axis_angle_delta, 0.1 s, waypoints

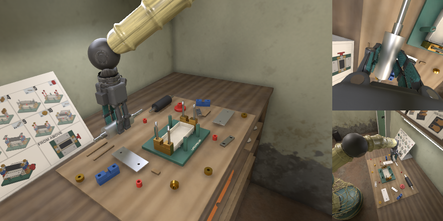R 908 -130 115, 1 0 -100, -98 19 -1, 43. Base. Camera 519 302 464, 38 -79 -48, -91 -40 -5

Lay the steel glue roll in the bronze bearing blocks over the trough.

position: -4.3 -2.6 2.6; rotation: 0.07 0.86 -0.51 1.1; gripper: 3.3
base: 0.0 0.0 0.0
